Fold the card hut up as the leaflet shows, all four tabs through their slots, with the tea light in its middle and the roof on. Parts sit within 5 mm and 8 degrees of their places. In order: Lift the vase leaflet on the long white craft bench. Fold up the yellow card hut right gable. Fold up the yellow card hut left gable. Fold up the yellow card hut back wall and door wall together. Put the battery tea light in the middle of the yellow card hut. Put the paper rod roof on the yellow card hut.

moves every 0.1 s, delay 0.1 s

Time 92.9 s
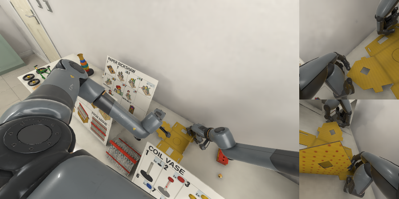C548 R562676335496600499462500593008t517529607i525563609m506544575r487540567e609568258 L511662352485598514453505412010t517472607i526435609m506456575r487460566e433565334 E529549

R500506500 L485525516i500502499
Ri500504503 L488536513t499500500
L493528507t499501500i500499500
L497512504
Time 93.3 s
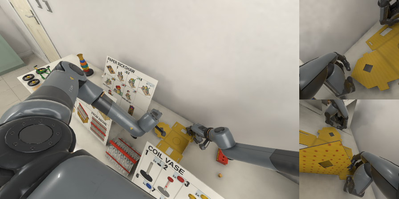C548 R562676335496600499462500592008t517529607i525564609m506544575r487540567e609568258 L506673356484598514453505412007t518470607i525437608m506456575r487460566e433569332 E529549

Rt500498503i500505503 L500503502
hold
hold
Rt500497502
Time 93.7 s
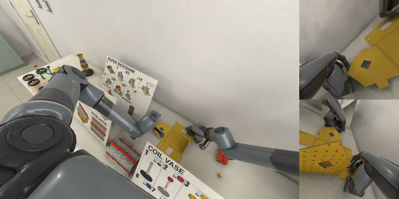C548 R562676335496600499462500592009t517529608i526564609m506544575r487540567e609568258 L506674357484598514453505412009t518471607i526436609m506456575r487460566e433570332 E529549

hold
hold
hold
L501502502
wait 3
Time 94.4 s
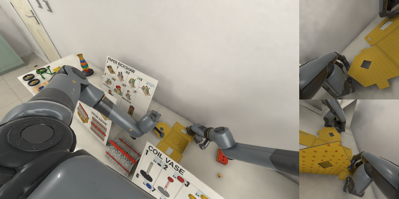C548 R562676335496600499462500592009t517529608i526564609m506544575r487540567e609568258 L506674357484598514453505412009t518471607i526436609m506456575r487460566e433570332 E529549

Ri500505502 L504502496500499500500
Rt499497501 L509501491500497500500
L510490491
L508480494e500488504
